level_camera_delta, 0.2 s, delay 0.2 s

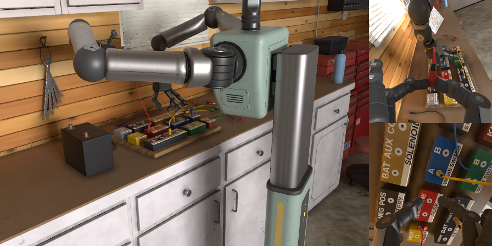R -107 522 1700, 8 100 -3, 93 -8 -37, 24, tips 0 -21 145, 23 103 129, 0 20 147, -23 98 133. L -259 261 1498, 47 46 75, 64 40 -65, 5, tips 0 13 129, 23 -87 142, 0 -9 130, -23 -89 140. Base. Camera 658, -1 33 94, 100 2 0

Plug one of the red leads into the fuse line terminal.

R500500499500500500501t500500500i500501499m500501500r500505495 L489482424506490493495t500493497i500499500m500515488r500499499 B500500500
